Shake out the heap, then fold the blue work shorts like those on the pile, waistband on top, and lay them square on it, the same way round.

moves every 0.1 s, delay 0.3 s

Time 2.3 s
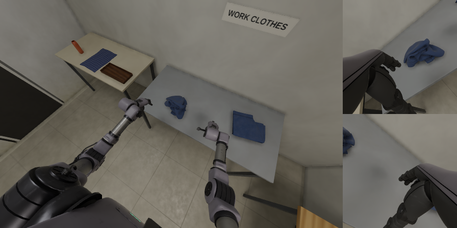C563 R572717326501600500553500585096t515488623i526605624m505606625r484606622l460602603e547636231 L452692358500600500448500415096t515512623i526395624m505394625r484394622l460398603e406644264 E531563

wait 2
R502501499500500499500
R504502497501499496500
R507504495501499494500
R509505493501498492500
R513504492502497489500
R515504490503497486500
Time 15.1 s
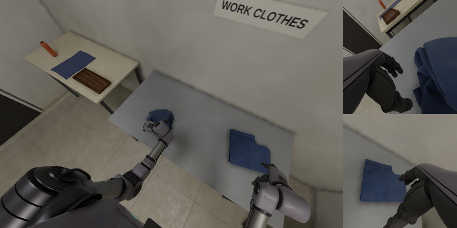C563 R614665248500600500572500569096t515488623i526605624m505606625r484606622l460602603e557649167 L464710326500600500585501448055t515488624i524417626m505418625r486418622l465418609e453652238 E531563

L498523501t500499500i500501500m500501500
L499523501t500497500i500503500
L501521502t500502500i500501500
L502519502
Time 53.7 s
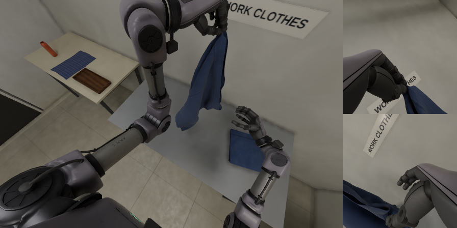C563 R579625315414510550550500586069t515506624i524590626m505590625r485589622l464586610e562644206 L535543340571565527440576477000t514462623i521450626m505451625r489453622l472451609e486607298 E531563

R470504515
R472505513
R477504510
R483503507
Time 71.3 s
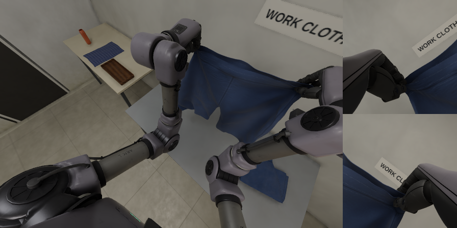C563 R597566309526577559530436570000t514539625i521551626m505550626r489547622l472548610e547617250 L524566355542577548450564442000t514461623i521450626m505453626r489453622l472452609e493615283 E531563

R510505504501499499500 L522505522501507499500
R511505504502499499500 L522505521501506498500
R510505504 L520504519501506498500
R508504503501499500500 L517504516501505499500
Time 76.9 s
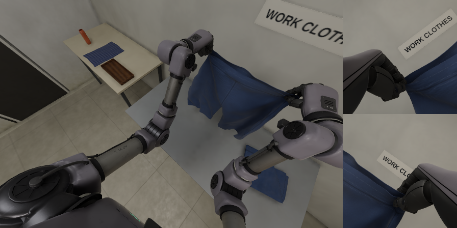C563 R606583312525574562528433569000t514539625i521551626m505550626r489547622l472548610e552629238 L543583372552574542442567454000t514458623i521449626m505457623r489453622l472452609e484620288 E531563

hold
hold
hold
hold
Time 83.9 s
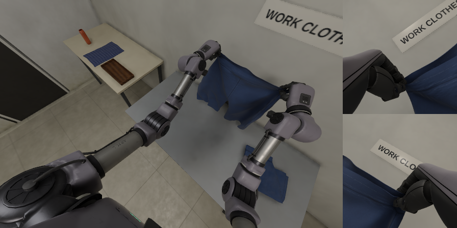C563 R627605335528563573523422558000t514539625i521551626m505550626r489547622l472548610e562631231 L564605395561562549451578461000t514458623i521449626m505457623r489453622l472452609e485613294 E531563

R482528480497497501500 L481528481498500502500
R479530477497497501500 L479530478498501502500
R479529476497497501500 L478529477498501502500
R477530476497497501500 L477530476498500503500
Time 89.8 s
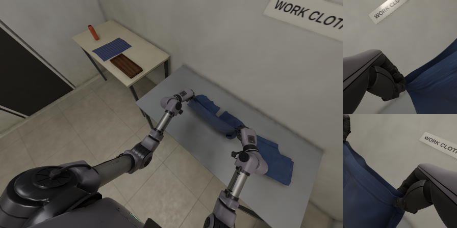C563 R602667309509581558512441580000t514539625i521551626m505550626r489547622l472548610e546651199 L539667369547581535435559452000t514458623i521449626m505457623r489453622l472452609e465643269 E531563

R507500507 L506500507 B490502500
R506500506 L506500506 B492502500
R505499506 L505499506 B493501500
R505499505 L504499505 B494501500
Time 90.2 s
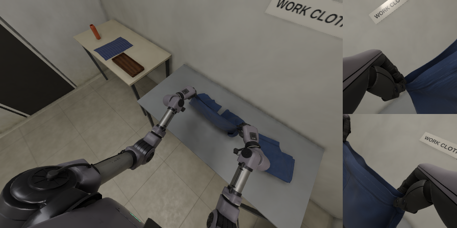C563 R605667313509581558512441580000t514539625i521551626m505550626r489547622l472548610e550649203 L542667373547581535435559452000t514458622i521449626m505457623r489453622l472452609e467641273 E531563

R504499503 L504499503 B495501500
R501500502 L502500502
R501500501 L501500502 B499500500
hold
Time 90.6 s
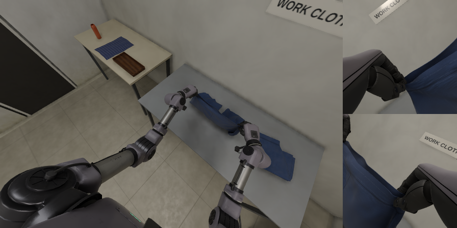C563 R607667315509581558512441580000t514539625i521551626m505550626r489547622l472548610e551648205 L544667375547581535435559452000t514458622i521449626m505457623r489453622l472452609e469639275 E531563

hold
hold
hold
L500499500
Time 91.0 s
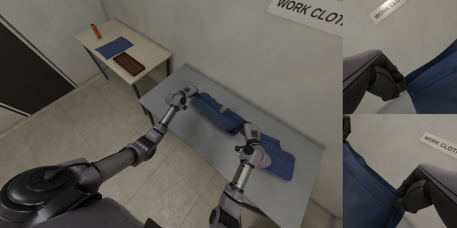C563 R607667315509581558512441580000t514539625i521551626m505550626r489547622l472548610e551648205 L544667375547581535435559452000t514458622i521449626m505457623r489453622l472452609e469638276 E531563

R500500500
R496502497 L496502497
R492505493 L491506492
R487510487 L486511487
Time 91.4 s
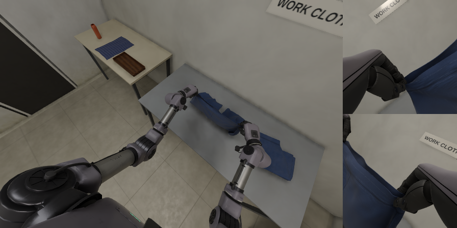C563 R607667315509581558512441580000t514539625i521551626m505550626r489547622l472548610e551648205 L544667375547581535435559452000t514458622i521449626m505457623r489453622l472452609e469639276 E531563

R485515484 L484515485
R482520481 L481520481
R479524478 L478525478
R477528475 L477528475
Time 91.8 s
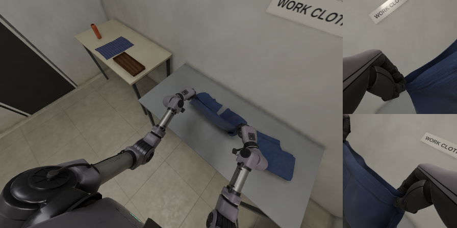C563 R603671310509581558512441580000t514539625i521551626m505550626r489547622l472548610e547650200 L539671370547581535435559452000t514458622i521449626m505457623r489453622l472452609e464643271 E531563

R476530474 L476529475
R476530474 L476530475
R476530475 L476531476
R477531476500499500500 L477531476
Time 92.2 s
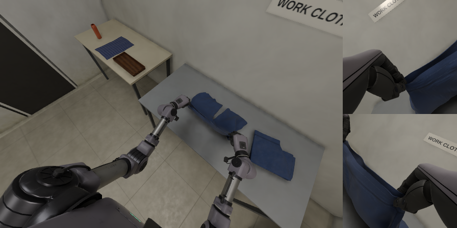C563 R593683300509581558512441580000t514539625i521551626m505550626r489547622l472548610e538653189 L529682360547581536435559452000t514458622i521449626m505457623r489453622l472452609e455649260 E531563

R477531476 L477531476
R478531475 L478531476
R479531477 L478531477
R480530478 L479530478
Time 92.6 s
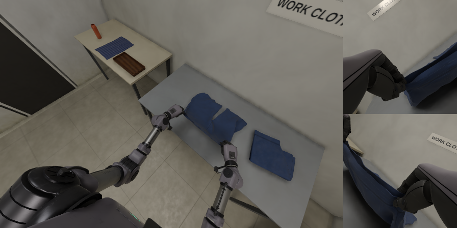C563 R582696289509581558512441580000t514539625i521551626m505550626r489547622l472548610e530654179 L519696349547581536435559452000t514458622i521449626m505457623r489453622l472452609e445652251 E531563

R481528479 L480529480
R482527480 L481527481
R483526481 L483526482
R486522484 L486522485
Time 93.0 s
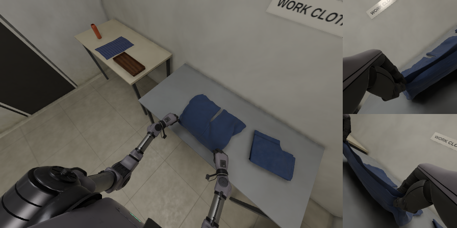C563 R573709280509581559512441580000t514539625i521551626m505550626r489547622l472548610e526653171 L510709340547581536435559452000t514458622i521449626m505457623r489453622l472452609e436653246 E531563

R489519487 L488519488
R492515491 L491515491
R493512493 L493512493
R495509495 L495509495
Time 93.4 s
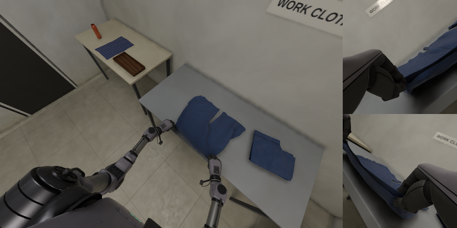C563 R567719273509581558512441580000t514539625i521551626m505550626r489547622l472548610e526652166 L504719333547581536435559452000t514457622i521449626m505457623r489453622l472452609e430653245 E531563

R497506496 L497506497
R499503498 L498503498
hold
hold
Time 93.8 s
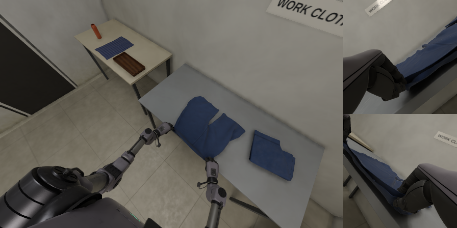C563 R565723271509581558512441580000t514539625i521551626m505550626r489547622l472548610e527652165 L501723330547581536435559452000t514457622i521449626m505457623r489453622l472452609e428653245 E531563

hold
R501502499t507538479i498477488m500488493r500501500l500501500 L499503501t505471484i498524488m500506496r500499500l500499500
R501504498t504522489i499490495m500499496r499508501l499507501 L499505502t503484492i499510495m500494500r499492501l499495500
Rt502496498i501512501m500510498r498519501l496520501 Lt501508501i501490500m500478502r498476502l496481501
Rt501480500i502521500m500522500r498525500l495524500 Lt501523502i502478499m500470504r498477500l495477501
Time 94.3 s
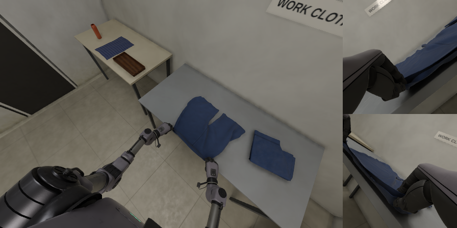C563 R565724270509581558512441580000t514539625i521551626m505550626r489547622l472548610e528652165 L501724330547581536435559452000t514457622i521449626m505457623r489453622l472452609e427653246 E531563

R501500500t501476501i502520500m500520500r498518500l496520499 Lt501528503i502478499m500478503l496479500
Ri502516498m500516500r499509499l498508499 Lt500521501i502481498m500482500r499492498
Rt500493500i501506499m500506500r500505499l499504499 Lt500507500i501488498m500492498r500495499
Rm500501500 Li500495500m500496499l500499499
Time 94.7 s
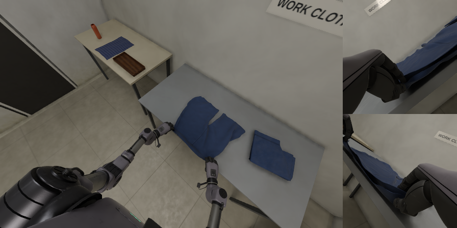C563 R565725270509581558512441580019t515531624i522565626m505565625r487567623l467569611e529652165 L501725331547581536435559452020t515469624i522435626m505434626r487432623l468432611e428653247 E531563

Rt500501500i500499500 Lt500498500i500502501m500501500
Li499505501
hold
hold
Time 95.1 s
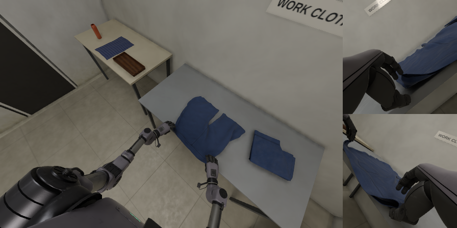C563 R565725270509581558512441580042t515518624i523575625m505575625r487574621l466575609e529652165 L501725331547581536435559452045t515482624i524420624m505424625r487426621l466425609e428653247 E531563

hold
R495500491t500499500i500501500m500501500r500501500l500501500 L492500494t500502500i500499500m500499500r500498500l500498500
R490500481t500496500i500505500m500505500r500504500l499504500 L484500488t500505500i500496500m500495500r500495500l499495500
R487501470t500492500i501508500m500508500r499508500l499506500 L475501483t500509500i501492500m500492500r499492500l499495500
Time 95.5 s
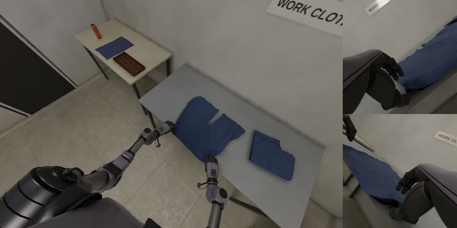C563 R565725270509581558512441580040t515519624i523574625m505574625r487575621l466575609e529652165 L501725331547581535435559452041t515481624i523425625m505425625r487425621l466425609e428653247 E531563

R492499468499500500500t500491500i501509500m500509500r499509500l498508500 L472500485499501500500t500509500i501492500m500492500r499492500l498493500
R504496473496498500500 L474494494497502504500t500506500l499494500
R514492481493495501500t500497500 L479489503495503508500
R525486484490494501500 L481481511493503510500
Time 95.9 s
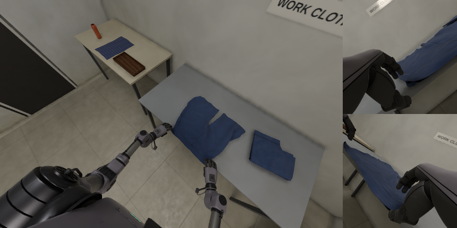C563 R561725259509581558512442580054t515512624i524581625m505582625r486582621l465581609e526650155 L491725325547581535435558452055t515488624i524418625m505418625r486418622l465420609e418652242 E531563

R531479483488494500500 L479472516492503511500
R534474481487494500500 L476465518492502512500
R537474481486493501500 L478460518492502513500
R541476480486493500500 L479456516492503513500
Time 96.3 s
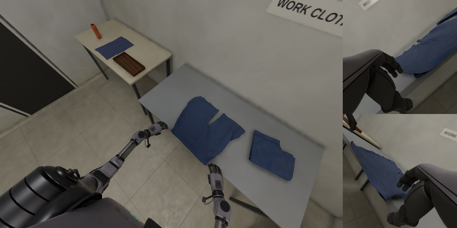C563 R570719250503589546505453588060t515509624i524584625m505585625r486585621l464585609e530647148 L481717328537590524425544450060t515491624i524416625m505416625r486416621l464415609e413650239 E531563

R541481481489493497500 L481458513494502510500
R540485481491493495500 L481459510496500508500
R539487482493493495500 L483460507496500507500
R542487484493493495500 L484458507496500506500
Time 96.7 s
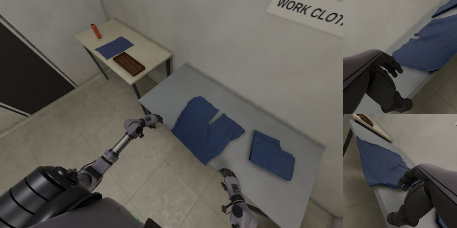C563 R587709241500596529494471596060t515509624i524584625m505585625r486585621l464585609e548643141 L471699334521597513417525449060t515491624i524416625m505416625r486416621l464415609e404647246 E531563

R544488485492493495500 L485455508496500506500
R544490485492493495500 L486455506497500506500
R544491486493493495500 L487454505497500505500
R543493488493494495500 L489455503496500505500
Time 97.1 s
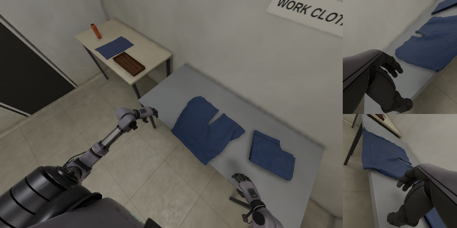C563 R605704233505598518482483597060t515509624i524584625m505585625r486585621l464585609e567633137 L464681337511599507416513448060t515491624i524416625m505416625r486416621l464415609e392639255 E531563

R540495490494494496500 L491458502496500505500
R534497492495495496500 L493464502497500504500
R527498493496496497500 L495472501498500503500
R517500496497498498500 L497481500498500502500
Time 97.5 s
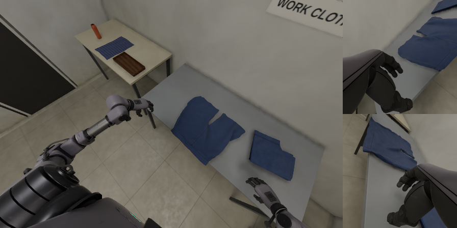C563 R624701227510599509472494596060t515509624i524584625m505585625r486585621l464585609e581627141 L458661338503600502415504447060t515491624i524416625m505416625r486416621l464415609e378623268 E531563

hold
R502500499 L500498500
hold
hold
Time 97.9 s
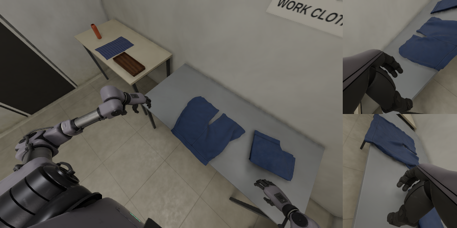C563 R632700225513599505468499595060t515509624i524584625m505585625r486585621l464585609e584626144 L457653338500600500415500447060t515491624i524416625m505416625r486416621l464415609e372612275 E531563

B502499503
B508497512
B518493528
B529489544
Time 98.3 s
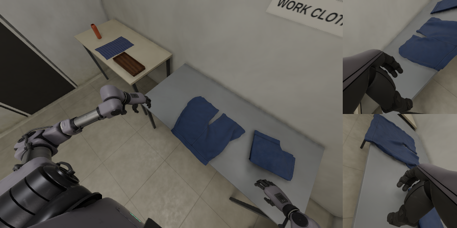C563 R632700225513599505468500595060t515509624i524584625m505585625r486585621l464585609e584626144 L457653338500600500415500447060t515491624i524416625m505416625r486416621l464415609e373612275 E531563

B537486556
B542485564
R500500501 B545484569
B544484567
